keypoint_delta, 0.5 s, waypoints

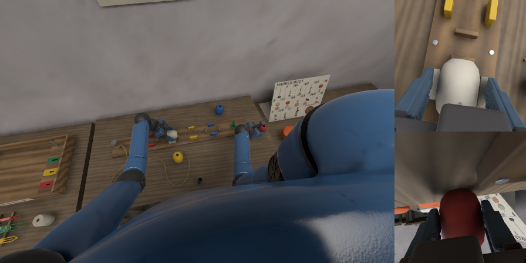R 408 818 479, 74 57 36, -43 -1 90, 57. L -161 794 435, 51 85 11, 20 0 -98, 72. Base. Camera 855, 0 87 50, 100 0 0

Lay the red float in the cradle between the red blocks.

R492472500496500504502502491 L501480498499501501500500501 B500500500
